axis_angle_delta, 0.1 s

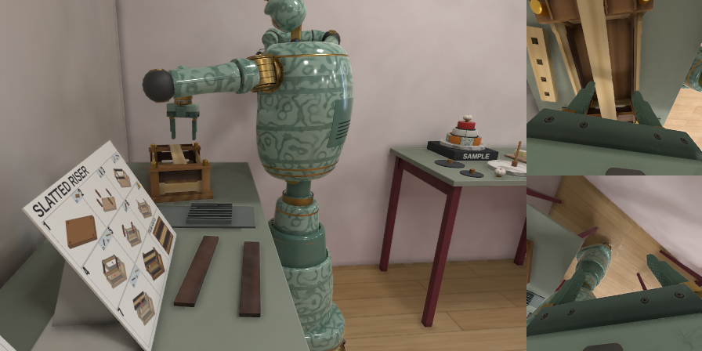R 362 -343 372, 0 -1 -100, -1 -100 1, 110. L 361 266 199, 1 0 -100, -86 -51 -1, 66. Base. Camera -597 1242 485, 50 -81 -31, -84 -53 4

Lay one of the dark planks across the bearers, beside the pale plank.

right position: 0.0 0.0 0.0
left position: 0.0 0.0 0.0
base: -0.1 -0.5 2.7
